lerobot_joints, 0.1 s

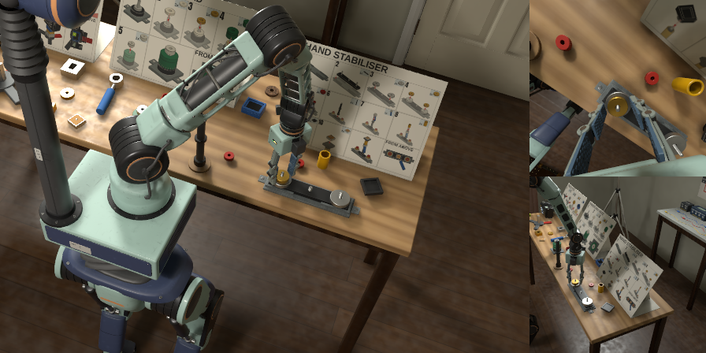R joints 52 44 20 116 -34 25 -58, 380 -245 57, 0 0 -100, 80 -61 0, 53. Torso joints 389. Base. Camera -749 -426 1425, 62 13 -77, 32 -94 11
{"j1.pos": 52.0, "j2.pos": 43.9, "j3.pos": 20.2, "j4.pos": 116.4, "j5.pos": -34.2, "j6.pos": 25.4, "j7.pos": -58.4, "grip.pos": 38, "t1.pos": 389.3, "forward.pos": 0.0, "left.pos": 0.0, "turn_left.pos": 0.0}

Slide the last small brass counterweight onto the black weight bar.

{"j1.pos": 52.2, "j2.pos": 43.2, "j3.pos": 20.6, "j4.pos": 116.6, "j5.pos": -33.7, "j6.pos": 25.9, "j7.pos": -58.4, "grip.pos": 39, "t1.pos": 389.4, "forward.pos": -0.1, "left.pos": 0.2, "turn_left.pos": 0.0}
